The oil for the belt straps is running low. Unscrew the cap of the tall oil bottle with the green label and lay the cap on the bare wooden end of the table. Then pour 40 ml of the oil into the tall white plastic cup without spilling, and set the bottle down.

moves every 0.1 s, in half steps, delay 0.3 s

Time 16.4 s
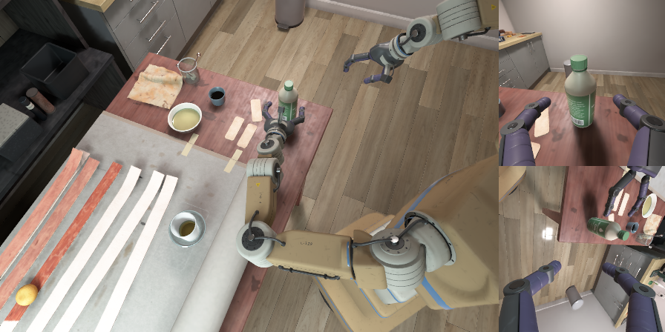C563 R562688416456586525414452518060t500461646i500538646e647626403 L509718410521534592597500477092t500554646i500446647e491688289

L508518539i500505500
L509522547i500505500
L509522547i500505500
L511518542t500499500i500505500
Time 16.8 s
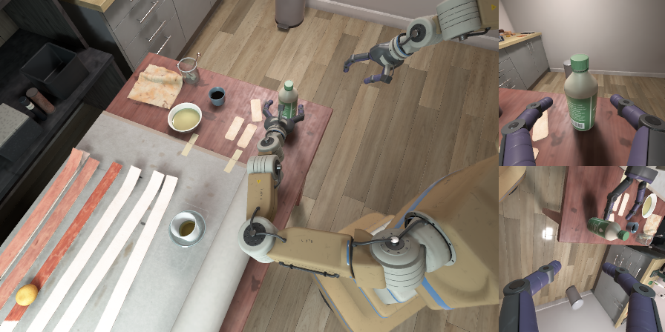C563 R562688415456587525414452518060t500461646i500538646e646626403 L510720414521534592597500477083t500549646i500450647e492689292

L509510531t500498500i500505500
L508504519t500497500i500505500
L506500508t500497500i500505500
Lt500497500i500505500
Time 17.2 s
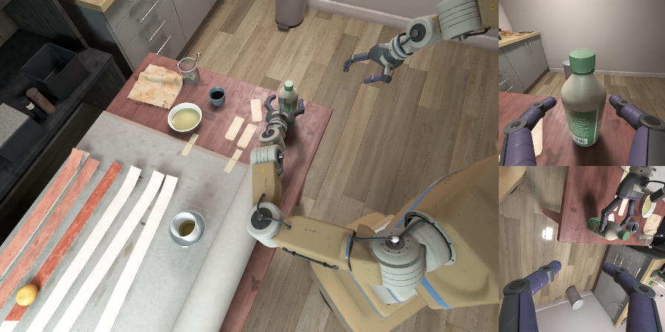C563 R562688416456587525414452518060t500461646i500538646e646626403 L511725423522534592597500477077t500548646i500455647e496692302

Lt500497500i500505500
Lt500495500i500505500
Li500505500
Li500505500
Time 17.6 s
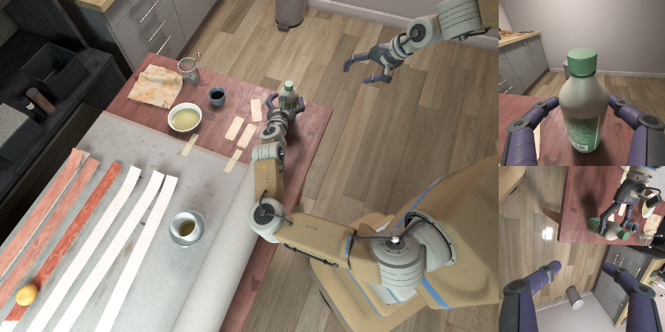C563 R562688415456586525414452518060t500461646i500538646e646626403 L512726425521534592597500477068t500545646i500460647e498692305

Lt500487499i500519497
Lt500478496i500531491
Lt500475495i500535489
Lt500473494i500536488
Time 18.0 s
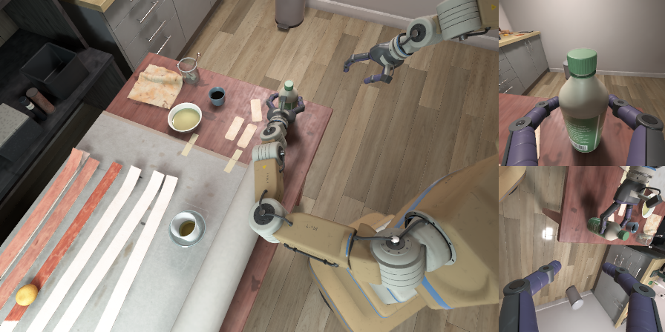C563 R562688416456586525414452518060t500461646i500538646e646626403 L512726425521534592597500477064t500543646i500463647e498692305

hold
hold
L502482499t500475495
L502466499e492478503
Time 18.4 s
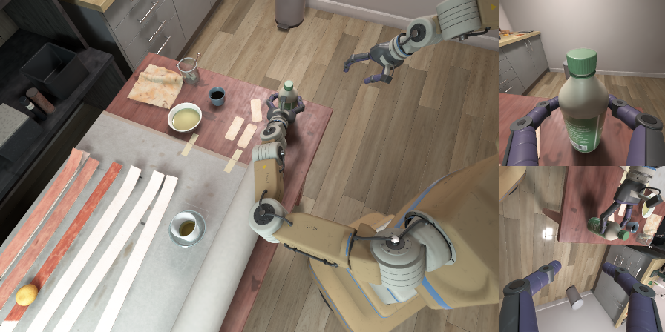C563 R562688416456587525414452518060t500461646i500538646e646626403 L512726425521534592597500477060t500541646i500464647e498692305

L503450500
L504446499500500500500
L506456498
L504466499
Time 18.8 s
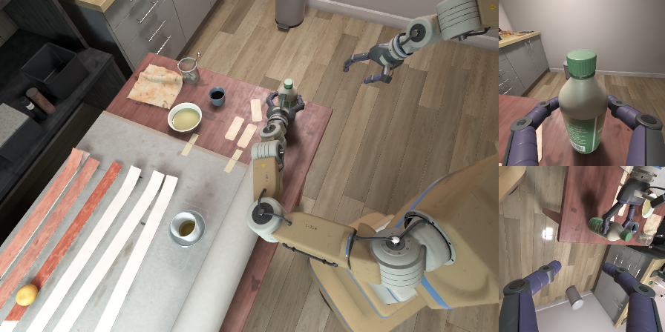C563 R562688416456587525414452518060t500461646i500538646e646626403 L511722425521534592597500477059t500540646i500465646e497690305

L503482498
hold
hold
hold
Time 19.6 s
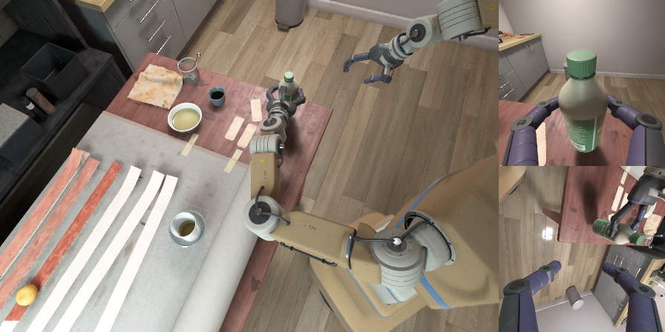C563 R562688416456587525414452518060t500461646i500538646e646626403 L512714425521534591597500477059t500540646i500465646e495686304

L558502492515492519500
L571504492517490522500
L582504494520488525500
L589506493520488528500
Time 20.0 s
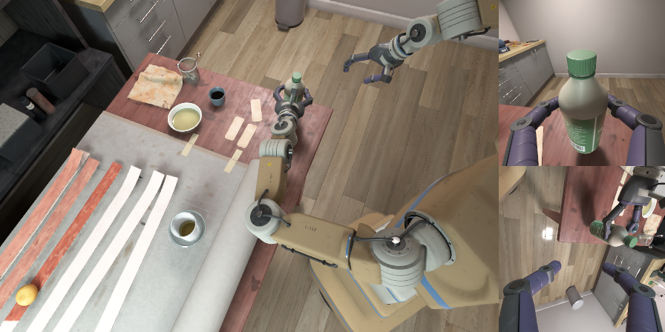C563 R562688416456587525414452518060t500461646i500538646e647626403 L518715425515530594598509481059t500540646i500465646e496689303

L586504493520488528500
L573502493519488523500
L563504493516490520500
L549500494514492517500
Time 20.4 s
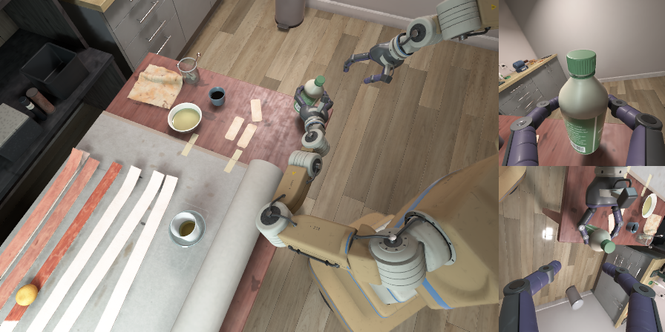C563 R562688416456587525414452518060t500461646i500538646e646626403 L534717424503519598595529491059t500541646i500465646e502700305

L536498497510494513500e533520519
L523498497508496507500e521510514
hold
hold
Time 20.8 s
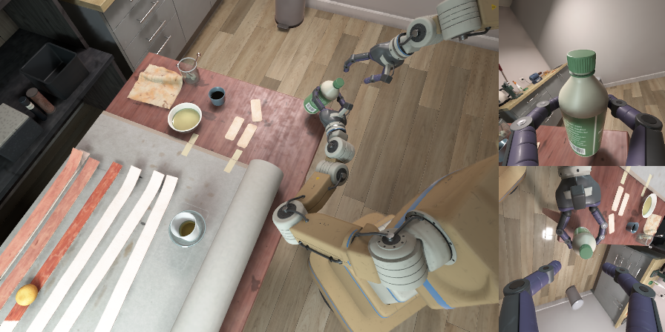C563 R562688416456587525414452518060t500461646i500538646e646626403 L546718423495509599591542501059t500541646i500465646e512710309

L503494498501500502500
hold
hold
R498510501496508501500t500505500i500495500 L502496499
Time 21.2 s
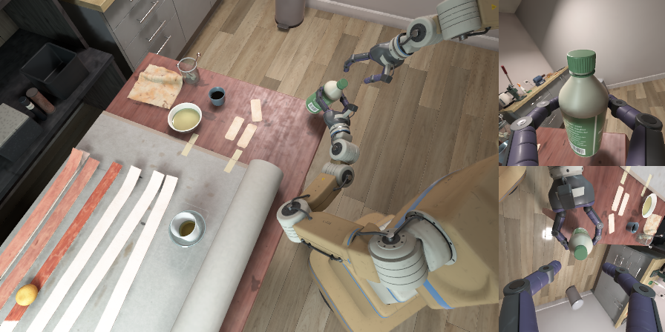C563 R562688416456586525414452518060t500461646i500538646e646626403 L548718423493507600590543503059t500541646i500465646e515711310

R492524506490516503500
R486536511485522507500t500505500i500495500
R484544512483528508500t500505500i500495500
R484544512483528508500t500505500i500495500
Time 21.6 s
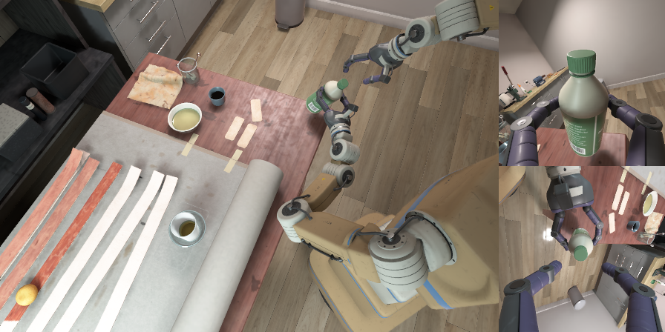C563 R562690416457587524415452522056t500464646i500536647e646626403 L548718423493507600590544503059t500541646i500465646e515711311

R485538510485526507500t500505500i500495500
R488528507487520506500t500505500i500495500
R492516503492512503500t500505500i500495500
R500506500497506502500t500505500i500495500
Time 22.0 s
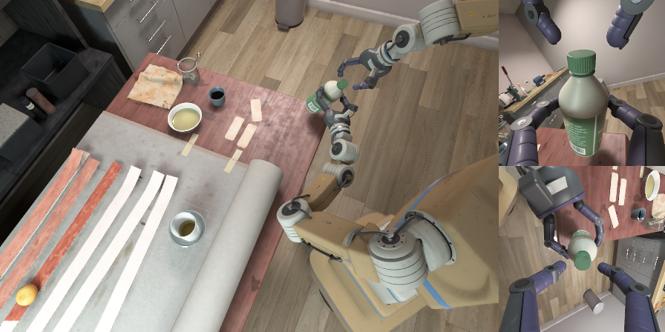C563 R558699419457588522424452543044t500470646i500530647e642633405 L548718423493507600590544503059t500541646i500465646e515711311

Rt500505500i500495500
R503498498t500505500i500495500
Rt500505500i500495500
Rt500505500i500495500
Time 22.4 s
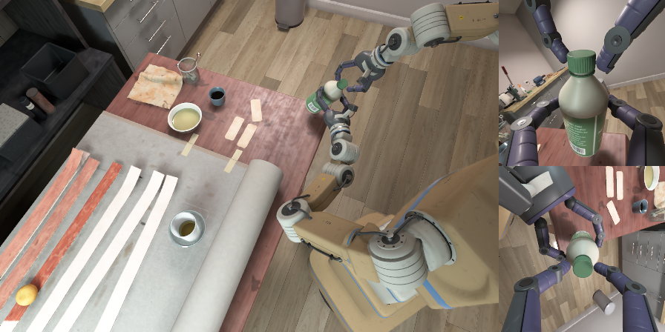C563 R556703420457588521429453552032t500476646i500525647e640637405 L548718423493507600590544503059t500541646i500465646e515711311

Rt500504498i500493498
Rt500512495i500481493
Rt500520491i500469486
Rt500522490i500467484
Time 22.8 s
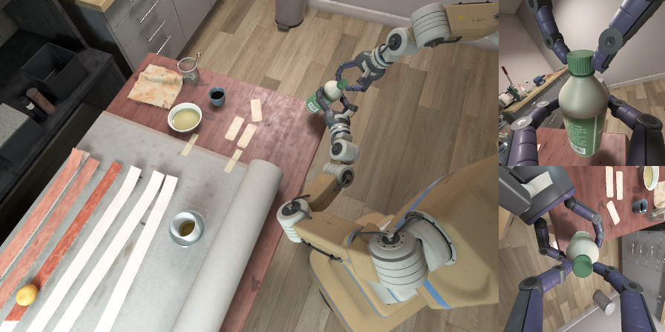C563 R556703420457588521429453552026t500480647i500522647e640638405 L548718423493507600590544503059t500541646i500465646e515711311

Rt500522490
R503496498502496499500t500522490
R503496498511478494500e497490492
R503496498523456490500
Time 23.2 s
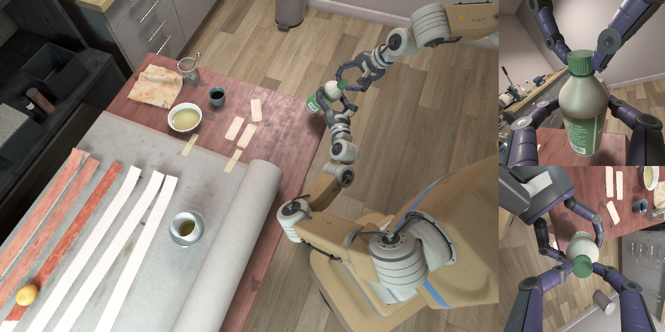C563 R556703420457588521429453552022t500481646i500520646e640638405 L548718423493507600590544503059t500541646i500465646e515711311

R505496496533430484500
R505496496542414479500
R503496498547404478500
R503496498548402477500e498474484
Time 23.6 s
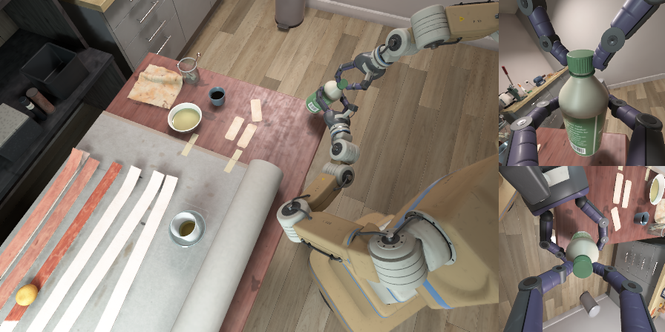C563 R556703420457588521417452530022t500481645i500520646e640636405 L548718423493507600590544503059t500541646i500465646e515711311

R503494498548402477500
R503494498548402477500
R503496498548404477500
R503496498548402477500
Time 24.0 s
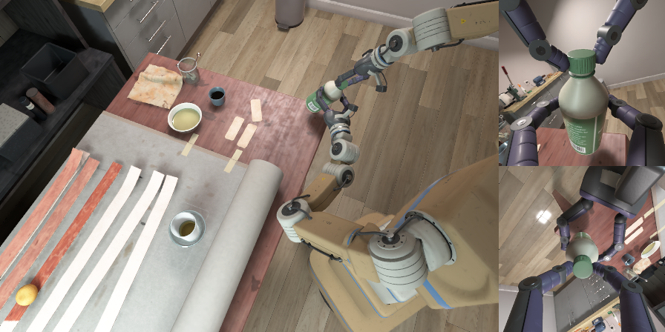C563 R556703420457588521416469455022t500481645i500520646e641631403 L548718423493507600590544503059t500541646i500465646e515711311

R503496498548404477500e493478478
R503496498548404477500
R505494496548402477500
R505494496545404477500e497494492
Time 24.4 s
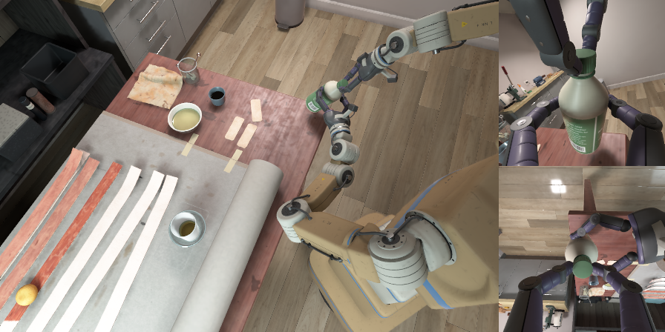C563 R556703420457588521466505406022t500481645i500520646e640626399 L548718423493507600590544503059t500541646i500465646e515711310

R504496499548402477500e496502498
R504496499548402477500e497506502
R503496498548402477500e498506504
R503496498548402477500e498506504
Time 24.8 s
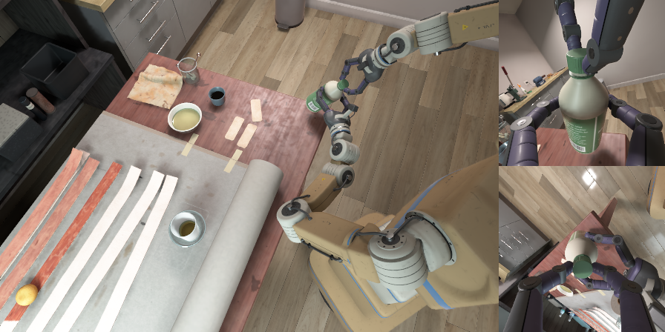C563 R556702420457588521536538415022t500481645i500520646e640622395 L548718423493507600590544503059t500541646i500465646e515711311

R505496496548404477500e498502501
R506496498548402477500e497502500
R504496499548404477500e497502500
R504496499548402477500e498504501
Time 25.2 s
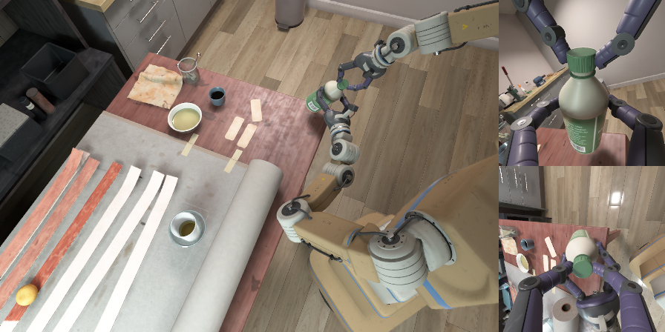C563 R556702420457588521585548476022t500481645i500520646e640622395 L548718423493507600590544503059t500541646i500465646e515711311

R504494499548404477500e497502500
R506494498548402477500e497502500
R505494496548402477500e498502501
R506494498547406478500e499504506
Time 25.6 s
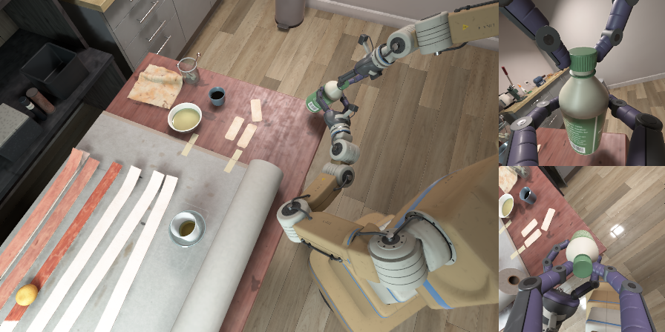C563 R556702420457588521581528552022t500481645i500520646e640622395 L548718423493507600590544503059t500541646i500465646e515711311

R508490497535430483500
R508488497523454490500
R508490497512478496500
hold
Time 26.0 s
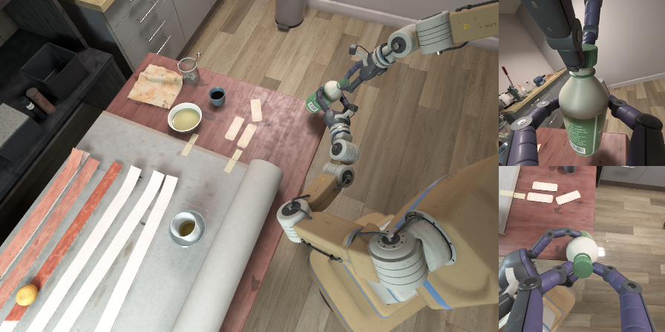C563 R557702420457588521530492595022t500481645i500520646e640621395 L548718423493507600590544503059t500541646i500465646e515711311

hold
R502496499500500500500
hold
R503496498
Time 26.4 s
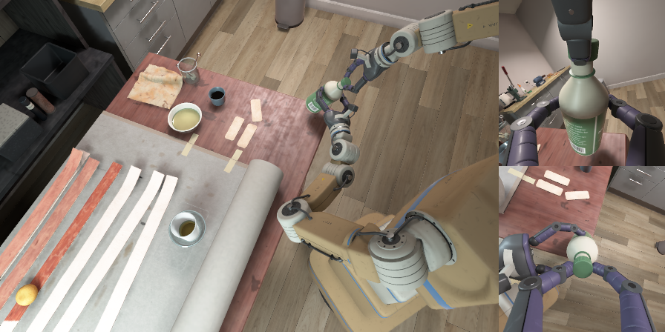C563 R557700419457588521516484597022t500481645i500520646e641620394 L548718423493507600590544503059t500541646i500465646e515711311

R506490495
R511482494
R512478493
R512480493
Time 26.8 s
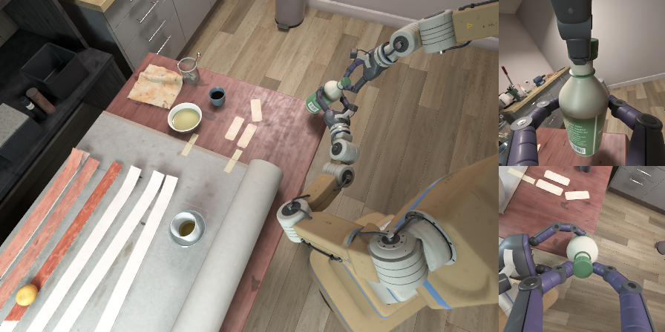C563 R557700419457588521516484597022t500481645i500520646e641620394 L548718423493507600590544503059t500541646i500465646e515711311

R509484495 L498494494
R508488497 L490492490498498501500
L478488482497496502500
R503498498 L467484475495496504500
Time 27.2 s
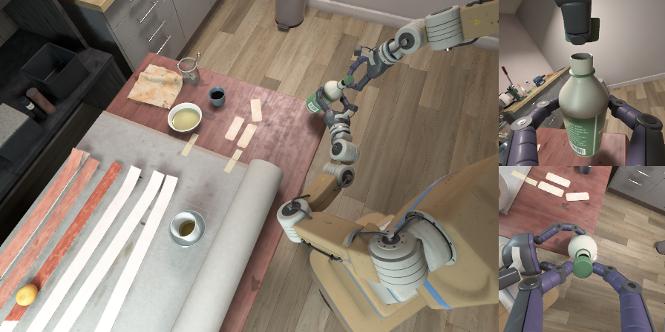C563 R559696418457588521516484597022t500481645i500520646e643617393 L548718423493507600590544503059t500541646i500465646e515711311

R500504500 L454482465495494504500
R496510501498502501500 L445478460494492502500e457476465
R488528502497504502500 L435476454492492503500e449466459
R483546504498508504500 L429474449491490505500e449460452
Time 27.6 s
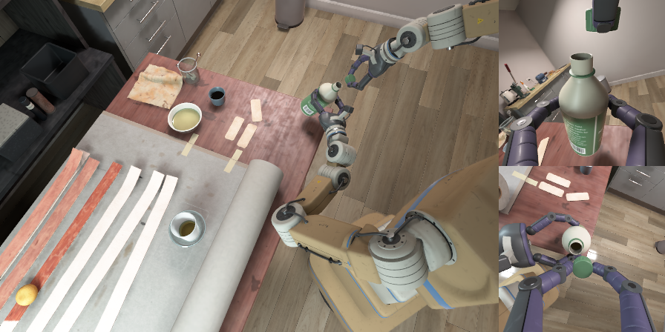C563 R560696418457588521516484597022t500481645i500520646e644616393 L542716419491510599589545504059t500541646i500465646e511710307

R472566507498512507500 L428474448491490505500
R465580510495516509500e460576527 L428472448490490503500
R463590509495516509500e460592527 L429474449488490504500
R462594510496518511500e458596518 L429472449489490506500
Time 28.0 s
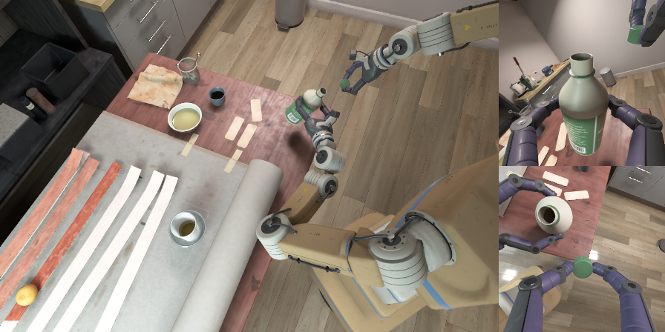C563 R556704419456587522520486597022t500481645i500520646e641621395 L527712409484516597588547507059t500541646i500465646e502704298

R459596510494518512500e459602510 L428474448491490505500
R460594511494518512500e460604501 L428472448491490505500
R462592510496516511500e464610493 L436476452490492503500
R465586510496516511500i500467484e465606482 L439476456491492505500
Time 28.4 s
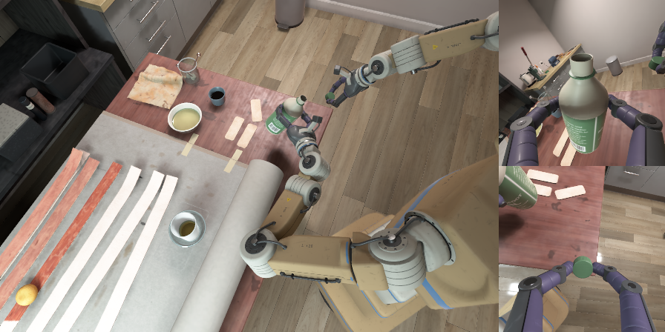C563 R547723422453585523533492594022t500481645i500520646e632637399 L511707398477522595586550509059t500541646i500465646e493693285

R475572507496514508500e470592475 L451482465492492503500
R484554505499510506500e478572472 L462484472494494502500
R492534503 L477486480
R500518500500502503500 L487490487498498501500
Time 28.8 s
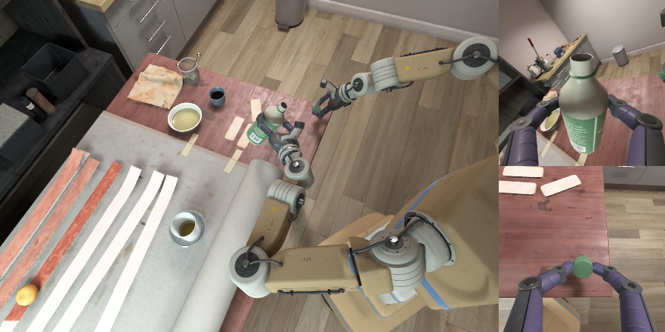C563 R538742424451583525544499590022t500481645i500520646e625659398 L497703388470528591584553511059t500541646i500465646e488681273

R503508498 L495492494498498501500
R504502499
hold
hold
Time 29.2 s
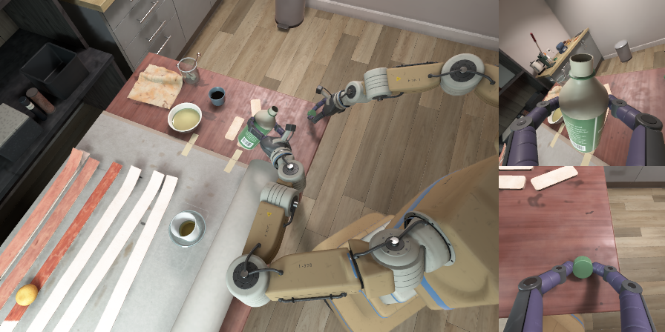C563 R536750425450582526547500588022t500481645i500520646e622669394 L491702384468530590584553512059t500541646i500465646e487677268

Rt500516494i500474489 L498496494
Rt500506498i500491497 L492496486498498501500
R506496498t500499500i500501500 L483496478497498502500
R506494498t500497500i500503500 L473496470495496504500
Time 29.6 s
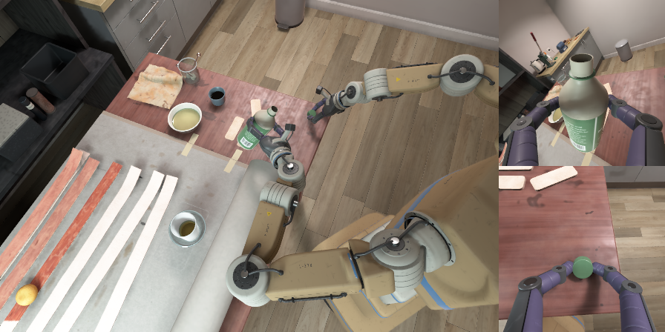C563 R536750425450582527547500588022t500481645i500520646e622669394 L491702384468530590584553512059t500541646i500465646e487677268

R506490498t500495500i500504500 L459494458492494503500
R506484498t500485500i500513500 L449492449491492505500
R508472497t500487500i500512500 L441490439489488506500
R511462494t500491500i500508500 L440490435487488506500
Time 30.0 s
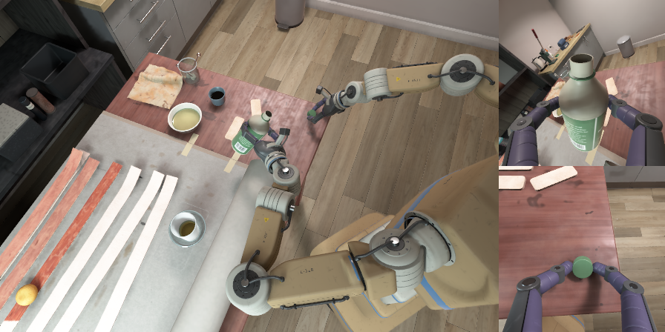C563 R536750425450582526547500588028t500479646i500523647e622669394 L486702379465532588583555513059t500541646i500465646e488674264

R519448492t500498500 L438488432487486506500
R524436488 L437486430485484507500
R528434488 L441484429484484505500
R527440486 L444486430484486505500
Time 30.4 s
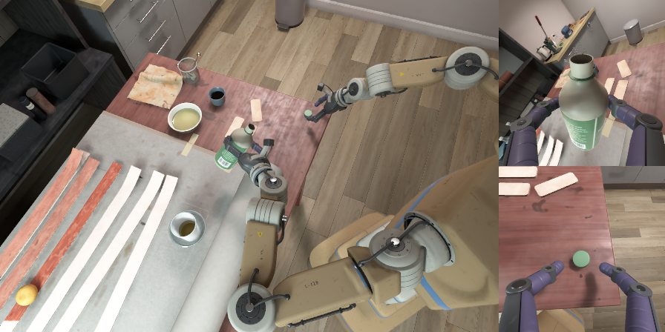C563 R537744424450582527547500588052t500465646i500534647e623665396 L473701366458538582580558514059t500541646i500465646e490668253

R523452490 L441488427482484507500
R517470492 L440490425481482508500
R509484495 L443490425481480508500
L447494427481482508500
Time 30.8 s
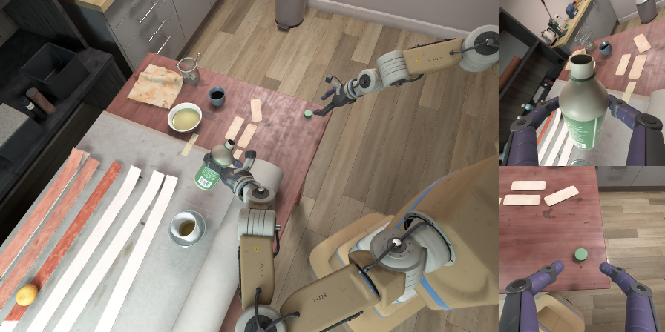C563 R542731422449582527547500588052t500466646i500534647e629654401 L460699351448545573576563516059t500541646i500465646e493662244

L447500424479480509500
L449506426479480509500
L450512425479480509500
R504498499 L453520425479478509500
